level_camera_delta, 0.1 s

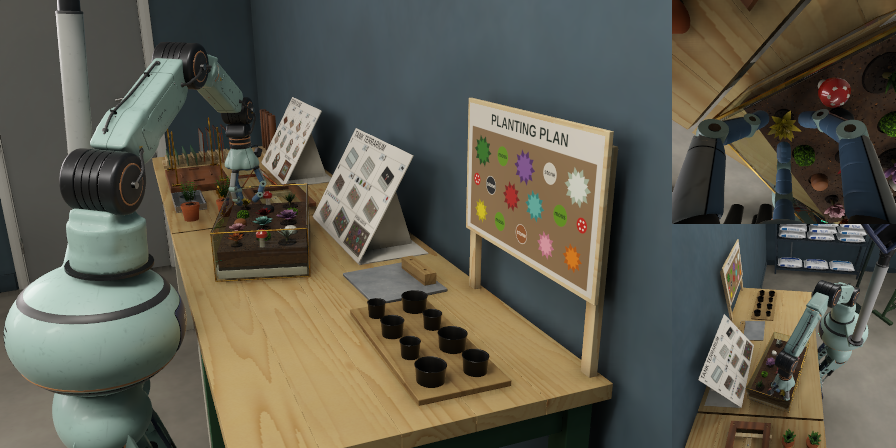R -283 521 1836, 0 100 0, 58 0 -81, 40, tips 0 -28 146, 23 14 146, -25 14 146. Base. Camera 626, -1 32 95, 100 4 0

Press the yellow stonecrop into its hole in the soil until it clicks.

R500500500500500500502t500498500i501500500m499500500 B500500500
